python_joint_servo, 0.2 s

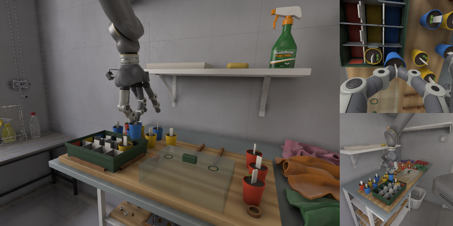R joints -20 21 21 115 -24 45 -2, 464 310 165, 10 7 -99, 78 61 13, 0, tips 0 -12 175, 30 98 175, 0 9 177, -30 103 172. Torso joints 752. Base. Camera 326 -269 294, 42 89 -19, 91 -42 3
arm.servo_j([-0.346, 0.363, 0.359, 2.009, -0.412, 0.785, -0.039])
arm.gripper.move(0.000)
arm.move_thumb(0.000, -0.012, 0.175)
arm.move_index(0.030, 0.098, 0.175)
arm.move_middle(0.000, 0.009, 0.177)
arm.move_ring(-0.030, 0.103, 0.172)
torso.move(0.752)
base.move(0.000, 0.000, 0.000)

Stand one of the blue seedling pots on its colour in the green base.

arm.servo_j([-0.345, 0.365, 0.360, 2.009, -0.411, 0.783, -0.040])
arm.move_thumb(0.000, -0.001, 0.170)
arm.move_index(0.030, 0.098, 0.176)
arm.move_middle(0.000, -0.007, 0.169)
arm.move_ring(-0.030, 0.099, 0.174)
